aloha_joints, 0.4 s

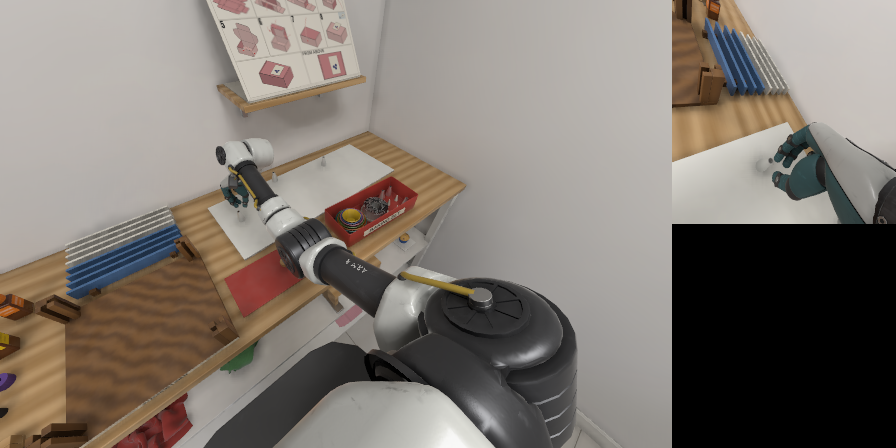R joints 57 -1 53 20 -78 -34, 691 -156 87, 0 0 -100, 81 59 0, 11, tips 15 34 124, 24 59 126, 6 60 125, -10 40 66, -22 39 59. Torso joints 359. Base. Camera 70 -53 608, 51 -43 -75, -63 -78 2
[1.001, -0.020, 0.923, 0.351, -1.353, -0.596, 0.12, 0.015, 0.034, 0.124, 0.024, 0.059, 0.126, 0.006, 0.060, 0.125, -0.010, 0.040, 0.066, -0.022, 0.039, 0.059, 0.359, 0.000, 0.000, 0.000]

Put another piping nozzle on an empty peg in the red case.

[1.071, -0.036, 0.765, 0.380, -1.292, -0.676, 0.12, 0.015, 0.034, 0.124, 0.024, 0.059, 0.126, 0.006, 0.060, 0.125, -0.010, 0.040, 0.065, -0.021, 0.039, 0.059, 0.359, 0.000, 0.000, 0.000]
